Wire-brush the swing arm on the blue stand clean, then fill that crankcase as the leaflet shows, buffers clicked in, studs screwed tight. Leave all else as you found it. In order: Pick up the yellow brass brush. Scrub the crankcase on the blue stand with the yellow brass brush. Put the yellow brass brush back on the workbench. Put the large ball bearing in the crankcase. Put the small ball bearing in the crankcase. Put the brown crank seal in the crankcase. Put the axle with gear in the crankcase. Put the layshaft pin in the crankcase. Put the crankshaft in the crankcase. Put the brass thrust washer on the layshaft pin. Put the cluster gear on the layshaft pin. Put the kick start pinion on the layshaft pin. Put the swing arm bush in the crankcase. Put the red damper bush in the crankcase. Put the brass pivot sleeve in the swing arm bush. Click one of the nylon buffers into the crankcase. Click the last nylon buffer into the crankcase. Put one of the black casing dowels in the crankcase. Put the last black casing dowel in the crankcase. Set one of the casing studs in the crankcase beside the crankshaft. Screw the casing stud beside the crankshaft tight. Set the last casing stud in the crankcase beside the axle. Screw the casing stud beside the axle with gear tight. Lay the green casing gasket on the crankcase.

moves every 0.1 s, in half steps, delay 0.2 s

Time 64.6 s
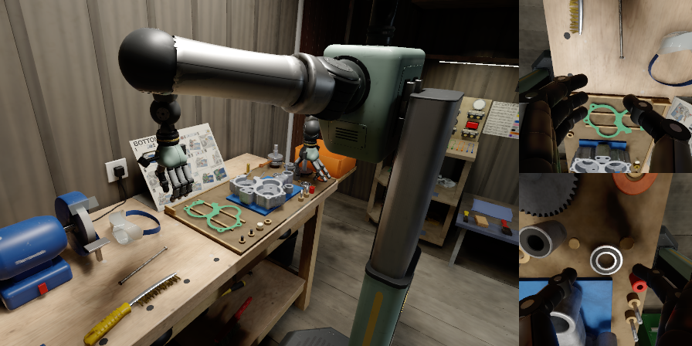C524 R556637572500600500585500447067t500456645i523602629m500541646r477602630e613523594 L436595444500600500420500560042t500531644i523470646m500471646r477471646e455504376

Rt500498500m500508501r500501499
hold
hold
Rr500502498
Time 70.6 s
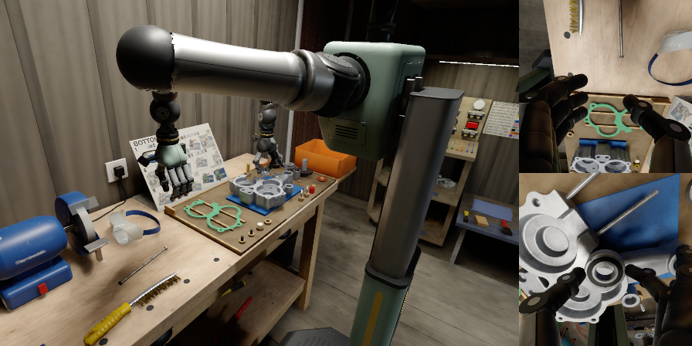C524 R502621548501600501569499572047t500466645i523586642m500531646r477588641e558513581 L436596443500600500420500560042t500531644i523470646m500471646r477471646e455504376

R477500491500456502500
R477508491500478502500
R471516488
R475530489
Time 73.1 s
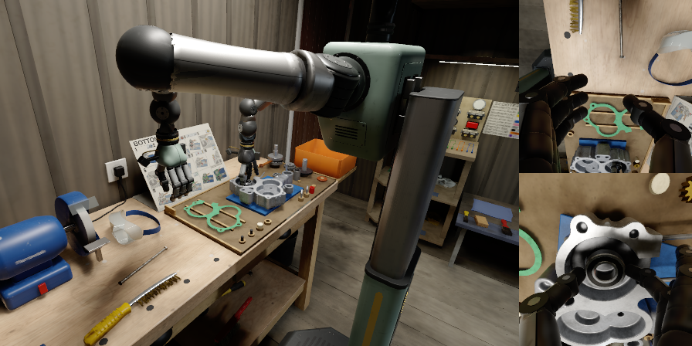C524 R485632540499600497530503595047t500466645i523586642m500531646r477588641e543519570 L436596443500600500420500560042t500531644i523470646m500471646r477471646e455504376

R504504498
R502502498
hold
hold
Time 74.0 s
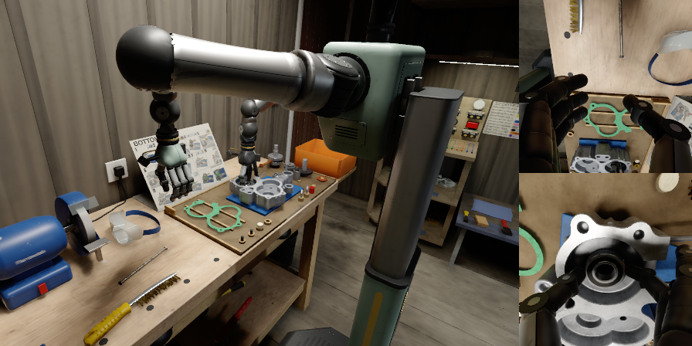C524 R485633539498600494530506595047t500466645i523586642m500531646r477588641e544521571 L436596443500600500420500560042t500531644i523470646m500471646r477471646e455504376

R504500500t500503499m500496499r500502499
Rt500499500m500499500r500501500
R504498500m500501500
Rt500499500
Rt500497500i500507496m500504500r500506496
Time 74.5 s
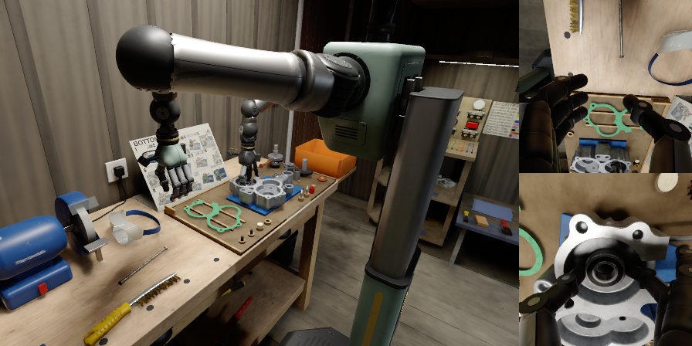C524 R485633540498600494530506595048t500466645i523586642m500531646r477589640e544521571 L436596443500600500420500560042t500531644i523470646m500471646r477471646e455504376

Ri500510493r500510493
Rt500498500i500510493r500508494
Ri500508493r500510492
R502490500i500507494
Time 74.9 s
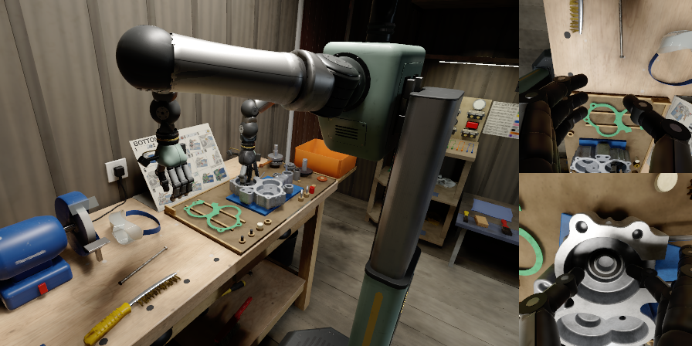C524 R485633540498600494530506595051t500464645i523591639m500533646r477591638e544521571 L436596443500600500420500560042t500531644i523470646m500471646r477471646e455504376

R502474500r500507494
R504464500i500504497
R504464500i500502498r500502498
R504474500i500501499r500503497
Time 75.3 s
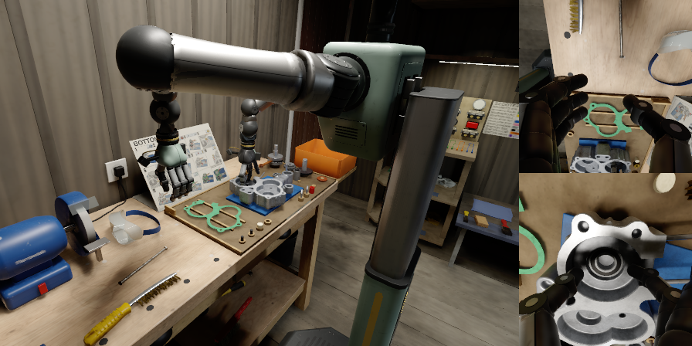C524 R485631540498600494530506595053t500464645i523600631m500534646r477600632e544519571 L436596443500600500420500560042t500531644i523470646m500471646r477471646e455504376

R502486500
Ri500502498
hold
Ri500503498
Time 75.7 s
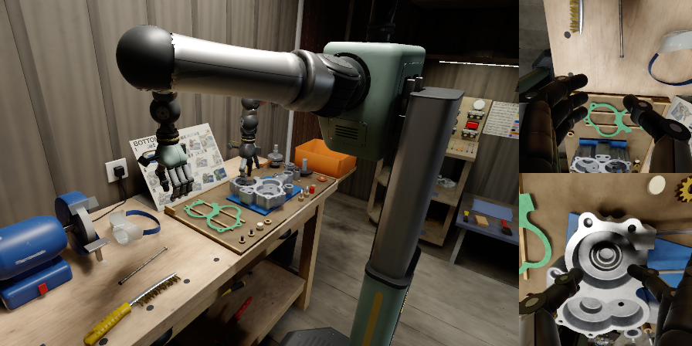C524 R485625540498600494530506595053t500464645i523599632m500534646r477600632e545516572 L436596443500600500420500560042t500531644i523470646m500471646r477471646e455504376

R506490503t500502500i500503497m500498500r500503498
R509476507t500507499i500501499m500490498r500501499
R512474514500506500500t500502500i500502498m500497500r500502498
R514484518498516500500m500501500
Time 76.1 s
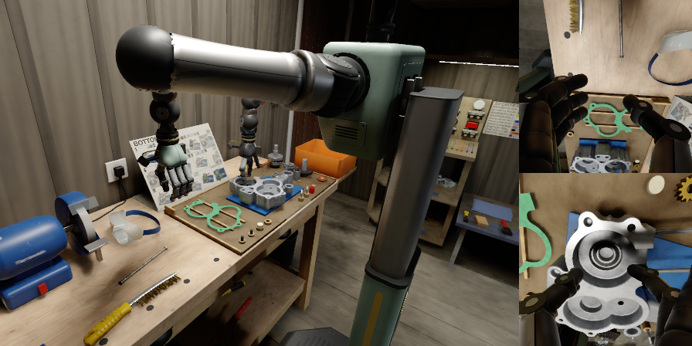C524 R485624540498600494530506595052t500464645i523601631m500534646r477601631e545515572 L435596443500600500420500560042t500531644i523470646m500471646r477471646e455504376

R516492518498532498500m500504501 L504498500
R516498516498554498500
R518500520498570498500t500499500
R523502529500576498500e528514521 Le497502506
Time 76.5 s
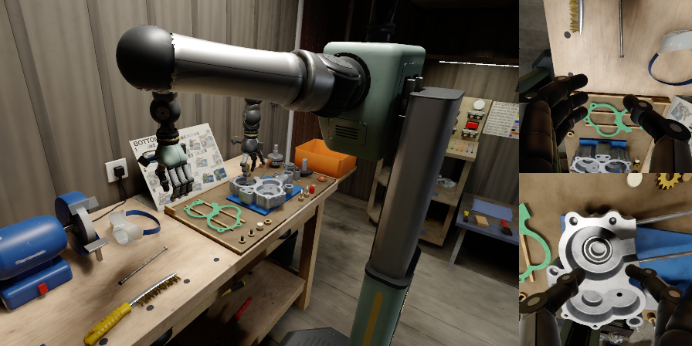C524 R488621544497600493552507585048t500466645i523602629m500532646r477602629e550515576 L436596443500600500420500560042t500531644i523470646m500471646r477471646e455504376

R526502533500576498500e532512522 Le497504506
R530500536498576498500e533514524
R530500536498576500500 Le499496506
R526500535498572500500
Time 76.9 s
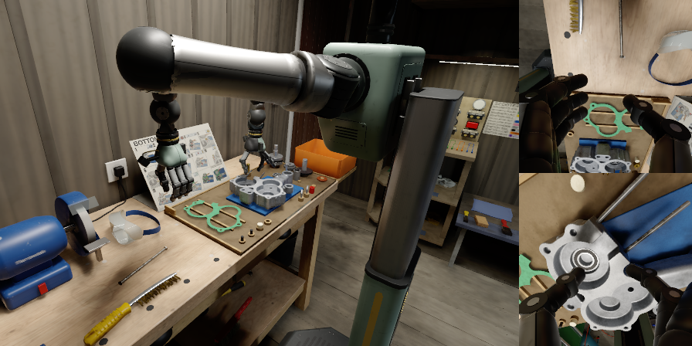C524 R493622551496600494590506543049t500466645i523602629m500532646r477602629e558518582 L436596443500600500420500560042t500531644i523470646m500471646r477471646e455505376

R526502535498572498500
R528504536498576498500
R528502534500576498500
R528502534498574498500
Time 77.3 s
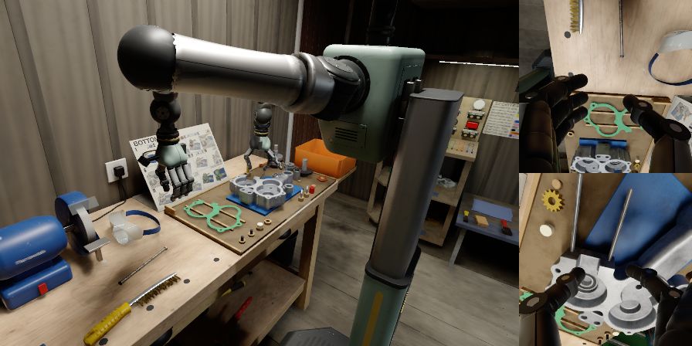C524 R498622558494600496600505496049t500466645i523602629m500532646r477602629e564520585 L436596443500600500420500560042t500531644i523470646m500471646r477471646e455504376

R528502534498572498500
R528500536498574498500
R528502536498576498500
R526502535500574498500e521506507
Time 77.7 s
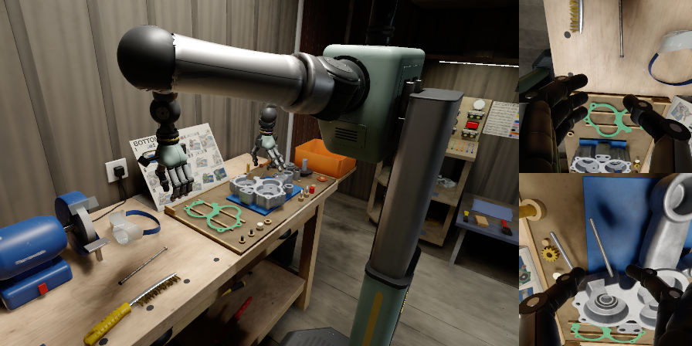C524 R504623567494600498577503437049t500466645i523602629m500532646r477602629e574524589 L436596443500600500420500560042t500531644i523470646m500471646r477471646e455504376

R526502533500572498500e521502507
R526500535498574498500
R526500533498574498500
R528500536498574498500
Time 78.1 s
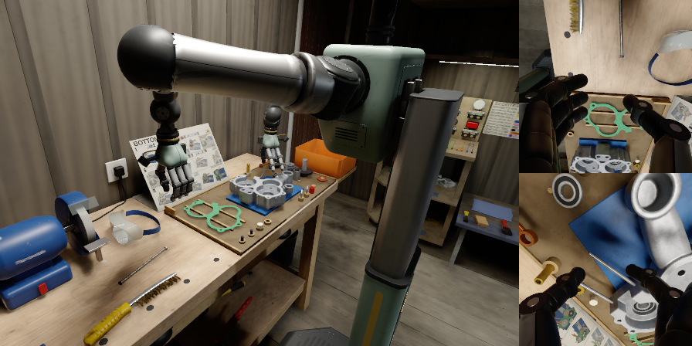C524 R509624573495600500538502408049t500466645i523602629m500532646r477602629e578525590 L436596443500600500420500560042t500531644i523470646m500471646r477471646e455504376

R528502536498574498500
R528502534498574498500
R526502533500574498500
R526502535500576498500
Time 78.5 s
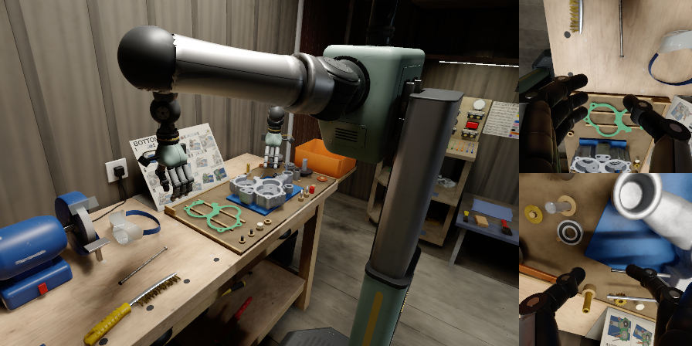C524 R514624581497600500483500401049t500466645i523602629m500532646r477602629e584527592 L436596444500600500420500560042t500531644i523470646m500471646r477471646e455504376

R526502535498576498500e510488503
R526502535498574498500e508482503
R524500533500570498500
R523500527500562498500
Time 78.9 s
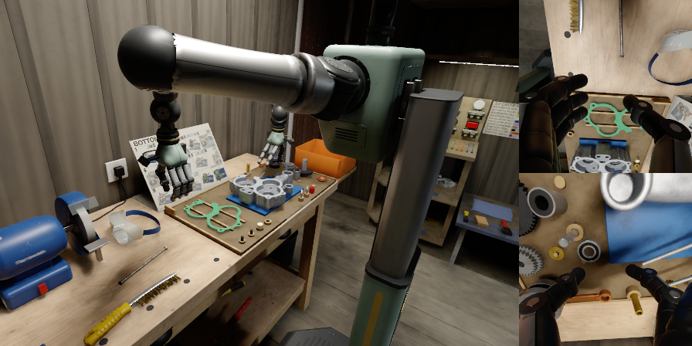C524 R520625589499600501432500426049t500466645i523602629m500532646r477602629e589528592 L436596444500600500420500560042t500531644i523470646m500471646r477471646e455504376

R519500523500548500500
R514500516498534500500
R507498509500520500500
R504498502500508500500
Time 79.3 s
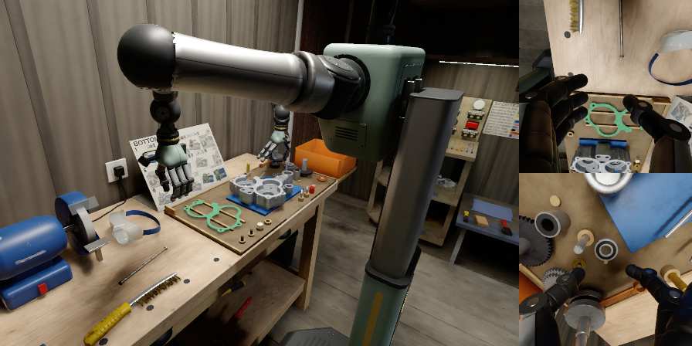C524 R524625595500600500407500463049t500466645i523602629m500532646r477602629e593528593 L436596444500600500420500560042t500531644i523470646m500471646r477471646e455503376

hold
hold
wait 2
R502512498
R500528498
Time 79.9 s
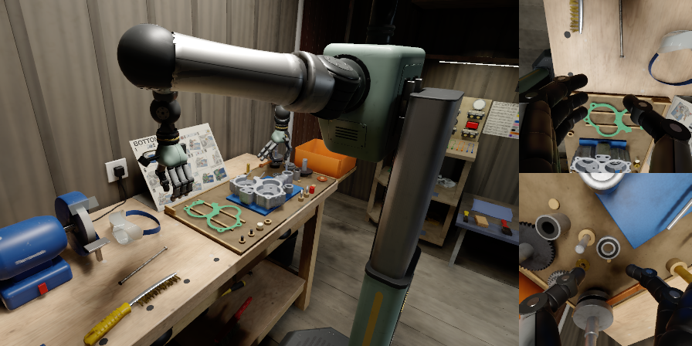C524 R524625596500600500406500466049t500466645i523602629m500532646r477602629e593528593 L436596444500600500420500560042t500531644i523470646m500471646r477471646e455503376

R498544498500500502500
R494554497
R496552498
R498542498
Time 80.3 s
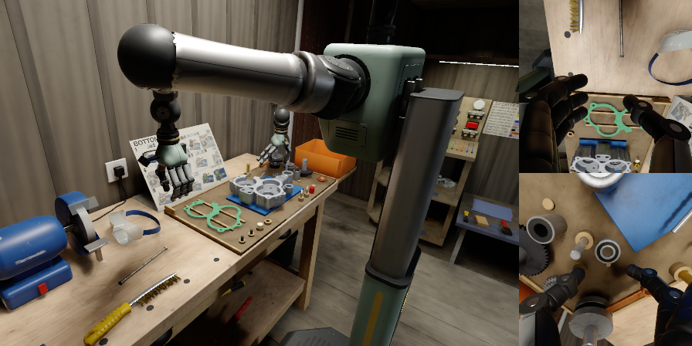C524 R524631596500600499406500466049t500466645i523603629m500532646r477602629e592531592 L436596444500600500420500560042t500531644i523470646m500471646r477471646e455503376

R500534498500500502500
R502530498
R502524500
R502520500
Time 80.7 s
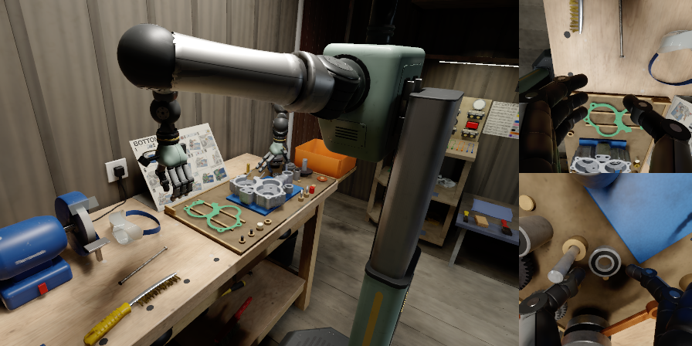C524 R523641595499600499406499466049t500466645i523603629m500532646r477602629e589536591 L436596444500600500420500560042t500531644i523470646m500471646r477471646e455503376

R502514498
Re492496499
hold
hold
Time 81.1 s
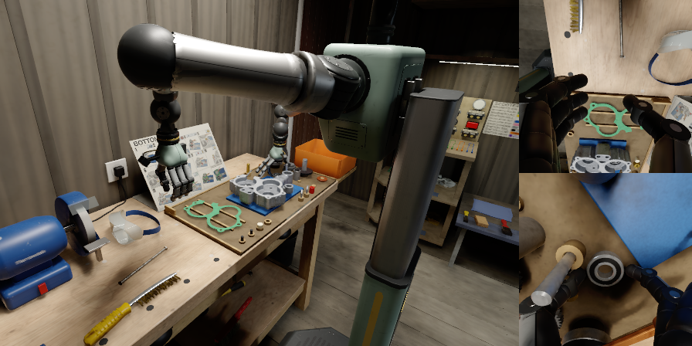C524 R523646595499600499406499466049t500466645i523603629m500532646r477602629e588538590 L436596444500600500420500560042t500531644i523470646m500471646r477471646e455503376

Rt500502500m500499500
Rt500505500m500495500
hold
Rt500499500m500495500
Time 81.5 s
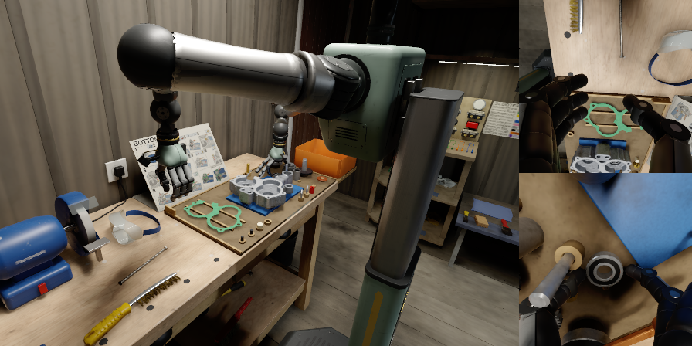C524 R523646595499600499406499466048t500466645i523603629m500532646r477602629e588537590 L436596444500600500420500560042t500531644i523470646m500471646r477471646e455503376

Rt500501500m500498500
Rt500505499i500497502m500493498r500498502
Rt500509498i500494505m500488497r500494505
Rt500510498i500494505m500487497
R502496500t500510498i500494505m500487497r500494505
R502486500i500494505r500494505
